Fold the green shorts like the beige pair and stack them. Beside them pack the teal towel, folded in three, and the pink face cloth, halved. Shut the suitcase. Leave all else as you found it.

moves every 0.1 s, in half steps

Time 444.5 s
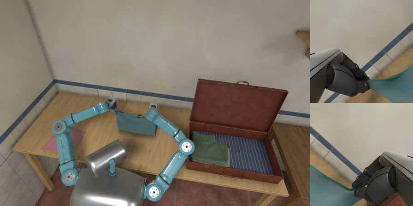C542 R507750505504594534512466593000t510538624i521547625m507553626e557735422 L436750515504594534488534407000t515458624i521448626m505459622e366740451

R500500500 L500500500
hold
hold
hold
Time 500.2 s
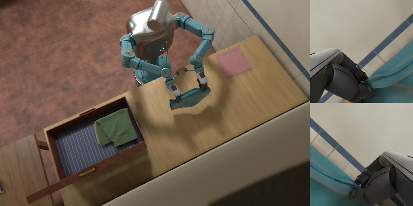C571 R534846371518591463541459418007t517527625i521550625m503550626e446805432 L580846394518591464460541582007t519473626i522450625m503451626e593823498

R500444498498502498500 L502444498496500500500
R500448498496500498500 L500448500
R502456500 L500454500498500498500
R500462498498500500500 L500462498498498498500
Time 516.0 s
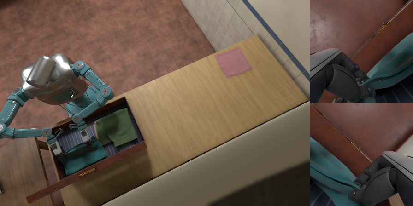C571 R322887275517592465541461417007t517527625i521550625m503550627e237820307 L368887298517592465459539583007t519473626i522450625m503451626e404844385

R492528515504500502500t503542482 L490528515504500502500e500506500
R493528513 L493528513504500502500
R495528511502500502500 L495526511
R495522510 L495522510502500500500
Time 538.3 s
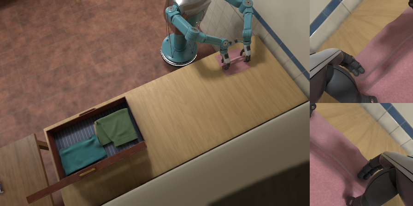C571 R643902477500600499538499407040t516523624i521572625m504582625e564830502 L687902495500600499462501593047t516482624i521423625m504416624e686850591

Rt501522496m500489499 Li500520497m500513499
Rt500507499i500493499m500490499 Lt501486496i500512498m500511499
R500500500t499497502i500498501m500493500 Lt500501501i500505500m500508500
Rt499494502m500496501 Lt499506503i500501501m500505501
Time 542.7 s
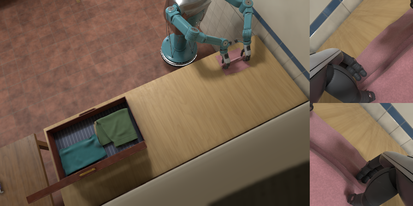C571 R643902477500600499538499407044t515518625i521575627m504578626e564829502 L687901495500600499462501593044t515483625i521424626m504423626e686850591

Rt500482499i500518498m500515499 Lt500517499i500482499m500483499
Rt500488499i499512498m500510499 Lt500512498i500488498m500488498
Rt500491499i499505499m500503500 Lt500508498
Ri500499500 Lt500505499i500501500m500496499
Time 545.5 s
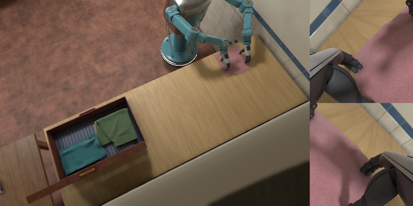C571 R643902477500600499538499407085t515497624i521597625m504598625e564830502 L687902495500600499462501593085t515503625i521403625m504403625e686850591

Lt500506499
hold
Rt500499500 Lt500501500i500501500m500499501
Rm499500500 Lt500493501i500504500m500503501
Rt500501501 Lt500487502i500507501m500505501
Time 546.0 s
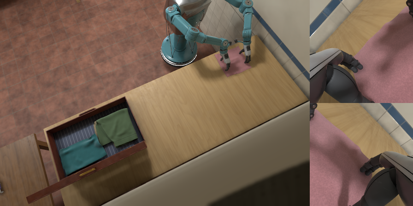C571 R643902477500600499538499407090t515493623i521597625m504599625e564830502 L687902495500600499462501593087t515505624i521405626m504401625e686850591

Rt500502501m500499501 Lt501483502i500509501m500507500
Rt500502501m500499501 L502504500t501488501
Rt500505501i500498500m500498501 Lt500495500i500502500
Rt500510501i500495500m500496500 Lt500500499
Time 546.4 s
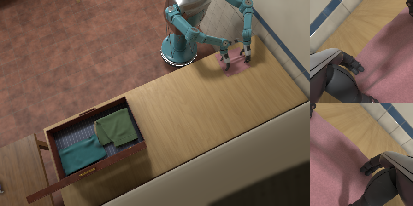C571 R643902477500600499538499407088t515494624i521596626m504599625e564830502 L687901495500600499462501593068t515493626i521413626m504408625e686850591

Rt500516502i500492501m500494500 Lt500501499i500499499
Rt501516501i500491501m500494500 Lt500502499
Rt501510500i500495500 Lm500502500
Rt500503500i500499500 Lt500501500i500501500m500503500
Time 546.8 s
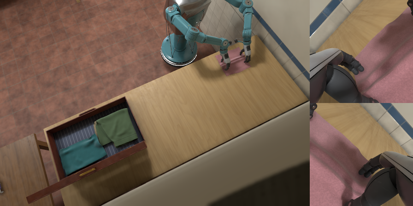C571 R643902477500600499538499408067t515508626i521587626m504592625e564830502 L687902495500600499462501593070t515495625i521412625m504408625e686850591

Ri500499500m500498500
R500502498t500499500i500500499m500498500
R500498498t500498499i500501499 L500498500
R500492498t500497499 L500494500e502488500
R500488500t500498499m500499500 L502488500
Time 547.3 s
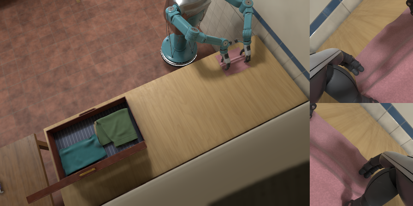C571 R643901477500600499538499408068t515507625i521588625m504590625e563829502 L687901495500600499462501593068t515495625i521413626m504411625e686849591

R500484500i500499500m500498500 L502484500
R500486500t500494500i500506500m500503500 L500486500t500503500i500496500m500498500
R500490498t500492500i500508500m500507500 L500490500t500508500i500491500m500493500
Rt500493500
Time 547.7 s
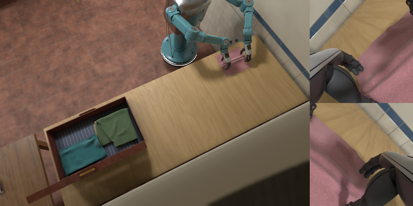C571 R643898477500600499538499408077t515501625i521593625m504593626e563828502 L687898495500600499462501593075t515499625i521408626m504408625e686847591

hold
R500500500t500500499i500499500m500499500 L500500500m500501500
Rt500506500i500493500m500493500 Lt500495500i500506500m500507500
R500498500t500512500i500487500m500488500 L498498500t500490500i500511500m500512500
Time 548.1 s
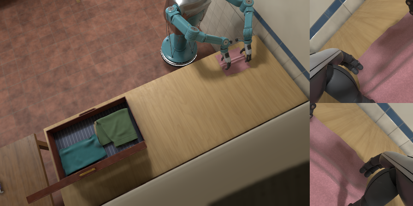C571 R643898477500600499538499407075t515501624i521591625m504592625e563828502 L687898495500600499462501593077t515500625i521408626m504409625e686847591

Rt500513500i500488500m500488500 Lt500490500i500511500m500512500
Rt500512500i500488500m500488500 Lt500491500i500510500m500512500
Rt500511500i500488500m500488500 Lt500491500i500511500m500512500
Rt500510500i500488500m500488500 Lt500491500i500511500m500512500
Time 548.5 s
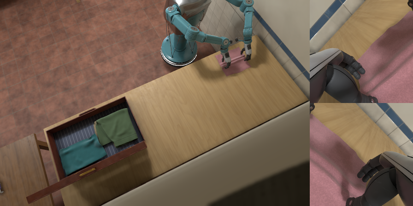C571 R643898477500600499538499407044t515516624i521575625m504576626e563827502 L687898495500600499462501593050t515488625i521422626m504425625e686847591

Rt500509500i500488500m500488500 Lt500491500i500512500m500512500
Rt500509500i500495500m500489500 Lt500491500i500513500m500507500
Rt500510500i500495500m500494500 Lt500490500i500507500m500505500
Rt500502499i500496499m500498499 Lt500488500i500505500m500504500
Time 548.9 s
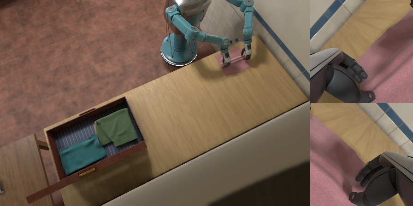C571 R643898477500600499538499407023t515527624i521566625m504564626e563827502 L687898495500600499462501593027t515477625i521435626m504434625e686847591

Rt501512496i500488497m500495498 Lt500495499i500505499
R500502500t500503500i500499500m500499500 L500502500t501486496i500511497m500507498
Rt500508499i500497500m500497500 Lt500497499i500502499m500501499
R500502500t501514496i500493498m500495498 L500502498i500496501m500499501
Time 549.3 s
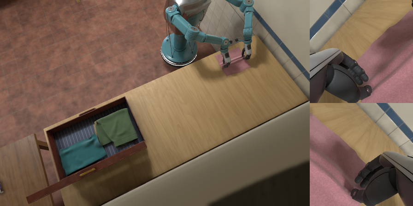C571 R643898477500600499538499407014t516533623i521561625m504562625e563828502 L687898495500600499462501593010t516466623i521443624m504440624e686847591

R500502502t500497501i500501501m500501500 L500502498m500497501
R500504502t499493502i500505501 L500504500t499502501
Rt499490503i500507502
hold
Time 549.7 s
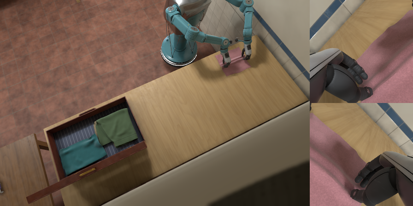C571 R643899477500600499538499407017t515531624i521563625m504563625e563828502 L687898495500600499462501593018t515470624i521437626m504437625e686847591

hold
R498504500 L500504502
R498508500 L500508502
R500510500 L500510502
R500510500 L500510500
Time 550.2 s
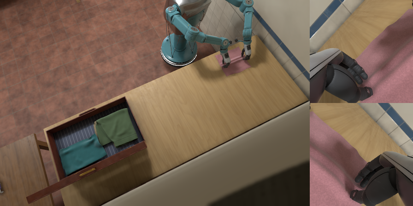C571 R643900477500600499538499407018t515530624i521563625m504563625e563828502 L687900495500600499462501593018t515470624i521437626m504437625e686848591

R500508500 L500508500
R500506500 L500506500
R500506500 L500506500
R500506500 L500506500
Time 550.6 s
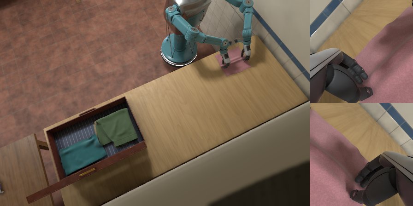C571 R643901477500600499538499407018t515530624i521563625m504563625e563829502 L687901495500600499462501593018t515470624i521437626m504437625e686849591

R500506500 L500506500
L500506500
hold
Rm500501501
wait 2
Rt500502500i500497500m500498500 Lt500497500i500503499m500502500
Rt500504500i500495500m500495500 Lt500495500i500506500m500505500
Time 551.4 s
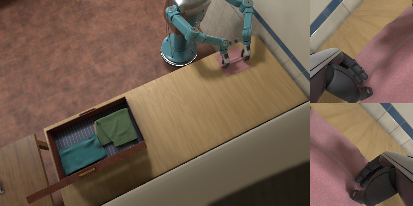C571 R643902477501600499538499407017t515531624i521562626m504562625e563830502 L687901495500600498462501593016t515469624i521438625m504438625e686849591

Ri500494500m500495500 Lt500494500
Rt500505500i500493500m500495500 Lt500494500i500505500m500505500
Rt500505500i500493499m500494500 Lt500494499i500507499m500505500
Rt500506500i500492499m500494500 Lt500494499i500508499m500505500
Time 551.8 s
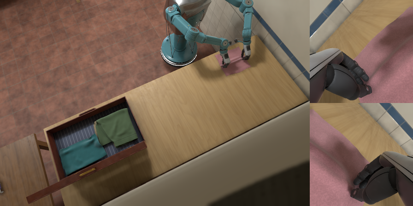C571 R643902477501600499538499407008t515533625i521555626m504556626e563830502 L687901495500600498462502593007t515465625i521442626m504444625e686849591

R500506500t500507499i500493499m500494499 Lt500493499m500505500
Rt500506499i500494499m500493499 Li500501499m500505500
Rt500502499i500494499m500493499 Lt500499500m500506500
Rm500493499 Lm500507499
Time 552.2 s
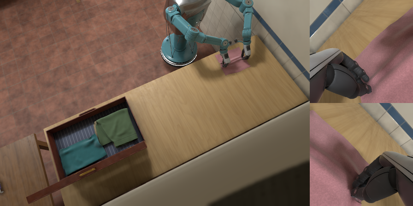C571 R643902477501600499538499408000t515534625i521548625m504550626e563830502 L687901495500600498462502593004t515464625i521443626m504448627e686849591

Rt502515496i499494498m501496498 Lt501492498i500505499m500503498
Rt503527490i498488494m501494495 Lt502478493i499513496m501506496
Rt505536483i497481490m501491494 Lt504467485i498520491m501510493
Rt505532484i497480489 Lt505464482i498521490m501513493
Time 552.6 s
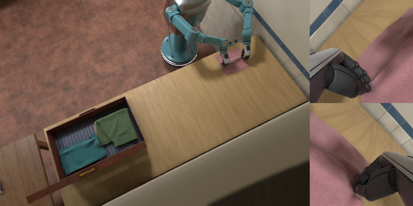C571 R643902477500600499538499407000t514544623i522548625m504546623e563830502 L687901495500600498462502593000t515462625i524449624m504448626e686849591

L502508500
hold
Lt505465482
Rm502492496
hold
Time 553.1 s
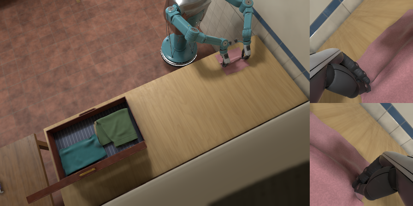C571 R643902477501600499538499407000t513545623i521547625m503546623e563830502 L687901495500600498462502593000t514461625i521450624m504448626e686849591

hold
hold
Lt504469484
hold
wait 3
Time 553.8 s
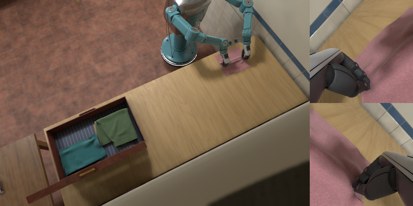C571 R643902477500600499538499407000t513545623i521547625m504546624e563830502 L687901495500600498462502593000t515458624i521452623m503447626e686849591

R502496498t505524487i497483491m501495496 L502502500t504472486i499512493m501511494
R502490498t503505497i499501499m500509501 L502496500t501492496i500496500m501496498
R502484498t501479502i501522502m499526502 L504490500t500518501i501477503m501479500
R500480498t501468502i500530501m499530503 L502482500t501529501i501472502m501474500
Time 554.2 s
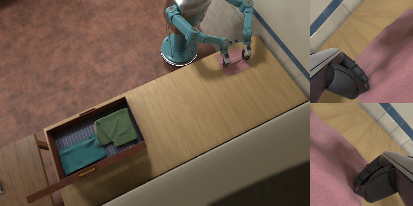C571 R643900477500600499538499408011t515536623i522560626m504563626e563829502 L687900495500600499462501593013t515465624i520438626m504435626e686849591

R500480500i500522500m500520500 L500480500t500531501i501476501m501479500
R500482500t500483500i499515499m500513499 L500482500t500517500i501487499m501489499
R500486500 L500486500
R500490500m500504500 L500490498t500501500
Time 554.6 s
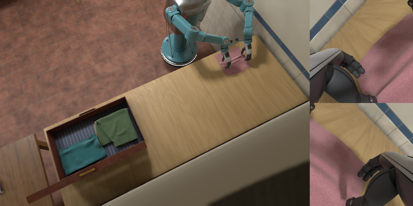C571 R643896477500600499538499407053t515513624i521580626m504581625e563827502 L687896495500600499462501593054t515488624i521419625m504419625e686847591

L500494498
L500498500
hold
hold
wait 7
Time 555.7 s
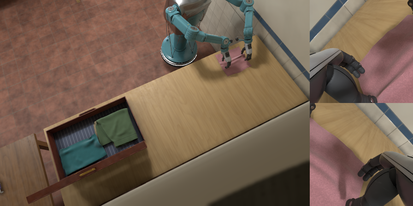C571 R643896477500600499538499407054t515512624i521581626m504581625e563826502 L687896495500600499462501593054t515488624i521419625m505419625e686847591

B496501500
B484504500
B468507499
B458510499
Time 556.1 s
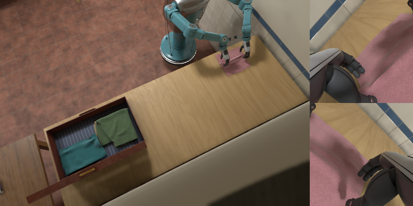C571 R639896486500600499538499407054t515512624i521581626m504581625e560827509 L683896504500600499462501593054t515488624i521419625m505419625e684847597

B456510500
B464508500
B480505500
hold
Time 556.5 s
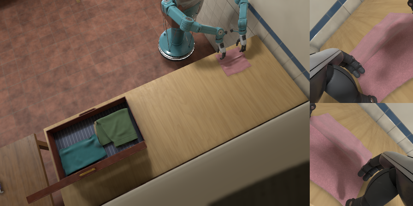C571 R634895499501600499538498407054t515512624i521581626m504581625e554826524 L678895517500600498462502593054t515488624i521419625m505419625e678847612

hold
hold
hold
hold
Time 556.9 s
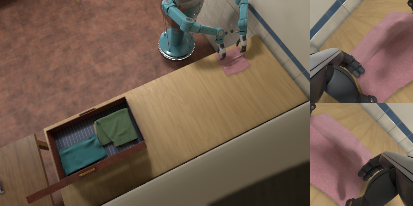C571 R635896498500600499538499407054t515512624i521581626m504581625e554826523 L679896516500600499462501593054t515488624i521419625m505419625e678847612

hold
R502502502t500504500i500497500m500497500 L502502502t500497500i500503500m500503500
R502504504t500506500i500495500m500495500 L502504504t500494500i500505500m500505500
R504508504t500506500i500495500m500495500 L504510504i500505500
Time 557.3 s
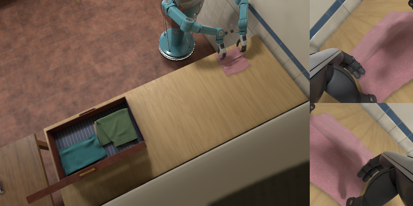C571 R635896498500600499538499407049t515515624i521578626m504579625e555827523 L679896516500600499462501593049t515485624i521421625m505421625e679847612

R504512504t500501500i500499500m500499500 L502512504t500496500i500504500m500504500
R502514504t501507499i500495499m500498499 L502514504t500493499i500504500
R502514504t500501500i500498500m500498500 L502514504t500499500i500501500
R502514502t500504500i500496500 L502514502t500495500i500504500m500502500
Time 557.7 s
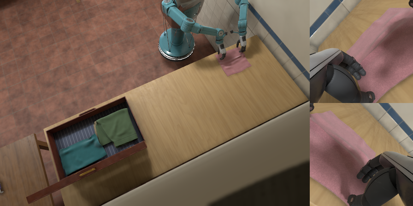C571 R635899499500600499538499407040t515520624i521574625m504575625e556828524 L680899517500600499462501593039t515479624i521426625m505425625e679848613

R502512500t500510499i500492499m500496500 L502512500t500502500i500499500m500501500
R500510500t500499500i500501500m500499500 L500510500i500499500
R500508500 L500508500
R500508500 L500506500
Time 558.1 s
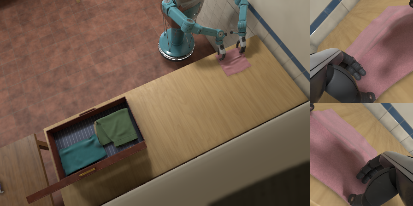C571 R636901499500600499538499407038t515521624i521574625m504573625e556829524 L680901517500600499462501593040t515481624i521425625m505426625e679849613

R500506500m500501500 L500506500
R500504500 L500506500
R500504500 L500506500
R500504500 Lm499499500
hold
Rm500501501 Lt500500501
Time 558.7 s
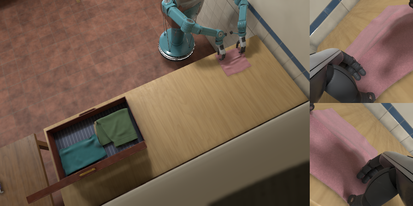C571 R635902499501600499538499407039t515520624i521574625m504574625e556830524 L680902517500600498462502593040t515481624i521426625m504426625e679850613

Rt500498501 Lm500499501
Rt500501501i500497500m500498501 Lt500498500i500502500m500502500
R500504500t500504500i500495500m500495500 Lt500494500i500504501m500504501
Rt500505500i500495500m500495500 Li500504500m500505500
Rt500506500i500495500m500494500 Lt500495500i500505500m500505500
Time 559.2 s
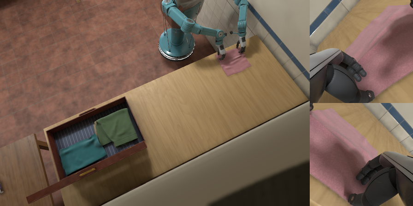C571 R635902499501600499538499407031t515523625i521570625m504569625e556830524 L680902517500600498462502593032t515476625i521429626m504430625e679850613

Rt500505500i500495500m500495500 Lt500495500i500507500m500505500
Rt500505500i500495500m500495500 Lt500495500m500505500
Rt500506500i500495500m500494500 Lt500495500i500506500m500505500
Ri500494500m500495500 Lt500495500i500507500m500505500
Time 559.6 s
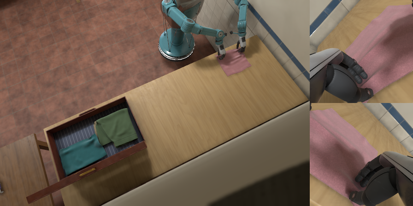C571 R636902499501600499538499407020t515529625i521564626m504562626e556830524 L680902517500600498462502593021t515472625i521436626m504436625e679850613

Rt500506500i500494500m500495500 Lt500495500i500507500m500505500
Rt500506500i500494500m500495500 Lt500494499i500507499m500505500
Rt500506500i500494500m500495500 Lt500494499i500507499m500505500
Rt500506500i500493500m500495500 Lt500495500i500506500m500505500
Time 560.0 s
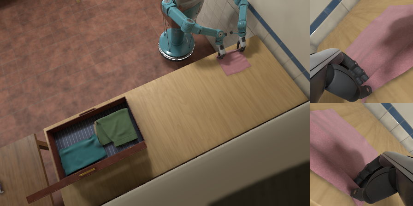C571 R636902499501600499538499407008t515534625i521557626m504557626e556830524 L680902517500600498462502593008t515466624i521444625m504442625e679850613

Rt500507500i500493500m500494500 Lt500496500i500505500m500505500
Rt500507499i500492499m500494500 Lt500495500i500506499m500505500
Rt500509499i500492498m500494499 Lt500494500i500507499m500505500
Rt500505499m500493499 Li500507499m500506500
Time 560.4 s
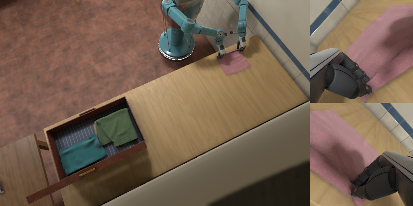C571 R636902499501600499538499407001t515536626i522553626m504552626e556830524 L680901517500600498462502593003t515465626i521447626m504446626e679850613

Rt501518494i498488496m500495497 Lt500498499i500507498m500506499
Rt503530487i497480491m501491494 Lt500492498i500505498m500503498
Rt505540480i496474486m501488492 Lt502479494i499511496m501506497
Ri497474487 L500508502t503466487i498518492m501509495
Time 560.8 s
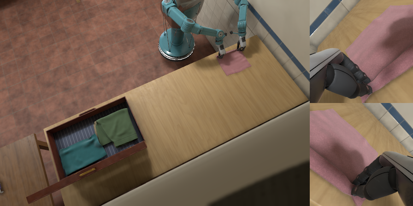C571 R635902499501600499538499407000t516537626i522552626m507550625e556830524 L680901517500600498462502593001t515465626i522449626m504448626e679850613

Lt505459480i497524488m501513493
Rm497489494
Lt505461481
R500506500
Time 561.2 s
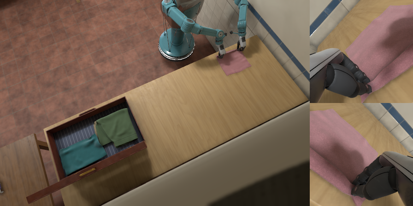C571 R636902499501600499538499407000t515537626i522552626m506550625e556830524 L680901517500600498462502593000t515464626i521449626m506448626e679850613

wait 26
R500496498 L502498500
R500486498 L502488498
R500470496 L502472496
R502456496 L500456496
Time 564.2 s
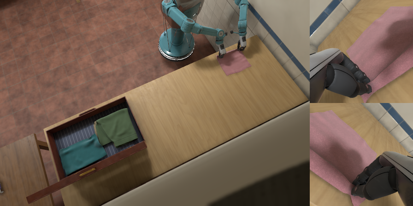C571 R636899499500600499538499407000t515537626i522552626m506550625e556828524 L680899517500600499462501593000t515464626i521449626m506449626e679848613

R503448494 L503446494
R503442492498500500500 L503442492
R503438490 L503438490498500498500e495464491
R503436488 L503436490
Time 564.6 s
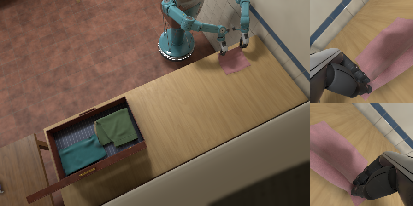C571 R636886497501600498538498407000t515537626i522552626m506550625e555822524 L680886515501600498462502593000t515464626i521449626m506449626e678842612

R503436488498498500500 L503436490498498500500
R503438488 L503438490498498500500
R501438488498498498500 L501438492498498498500
R499436488496498498500 L497436494496496498500
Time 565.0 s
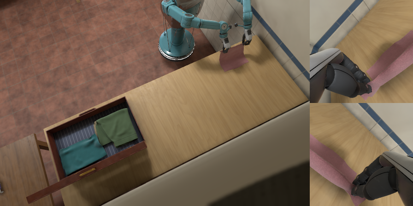C571 R637873495501600497539496408000t515537626i522552626m506550625e553817526 L681873513501600497461503592000t515464626i521449626m506449626e676836609

R498438486496496498500 L494436495496496498500
R497438488496496498500 L494438495496496498500
R495438489496496500500 L493438493496496498500
R493438491494496499500 L492438495494496497500e490464497
